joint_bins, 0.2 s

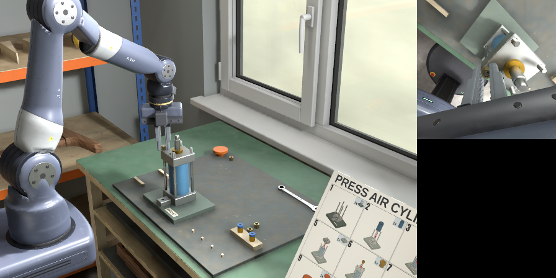R joints -8 23 97 0 60 130, 445 55 197, 0 0 -100, 84 -54 0, 12. Torso joints 471. Base. Camera -233 -1166 826, 52 76 -40, 82 -57 -2

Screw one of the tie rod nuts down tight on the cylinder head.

128 129 127 129 129 214 1 128 128 128 128
